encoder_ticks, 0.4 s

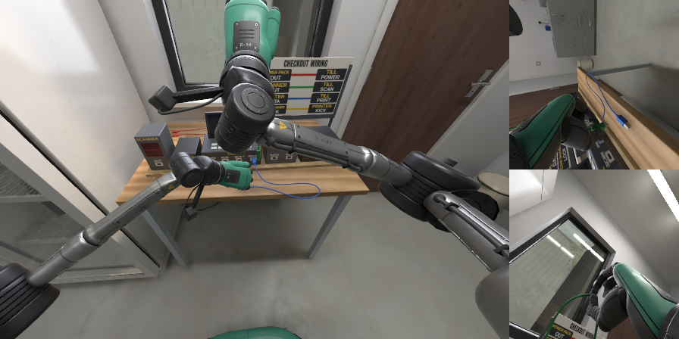R joints 80 25 -65 123 -31 -92 64, 539 -30 1257, 96 -14 -24, 24 -3 97, 0, tips 18 39 107, 20 52 109, 7 45 63, -10 43 56, -22 42 51. L joints 48 32 -51 110 -130 55 114, 540 -7 898, 76 -8 -65, 22 96 14, 0, tips 15 -36 124, 17 -57 125, 6 -45 63, -10 -42 56, -22 -41 51. Torso joints 235. Base. Head -6 34. Camera 147 -9 1293, 74 -8 -67, -10 -99 1
2957,2330,1303,3449,1697,1006,2777,0,18,39,107,20,52,109,7,45,63,-10,43,56,-22,42,51,2597,2418,1469,3295,572,2673,3342,0,15,-36,124,17,-57,125,6,-45,63,-10,-42,56,-22,-41,51,235,0,0,2048,1982,2440

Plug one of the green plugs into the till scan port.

2958,2329,1304,3448,1698,1006,2776,0,18,49,101,21,41,101,7,45,63,-10,43,56,-21,41,51,2495,2329,1595,3295,523,2758,3253,0,16,-46,120,18,-47,122,6,-45,62,-10,-43,56,-22,-42,51,234,0,0,2048,1982,2440
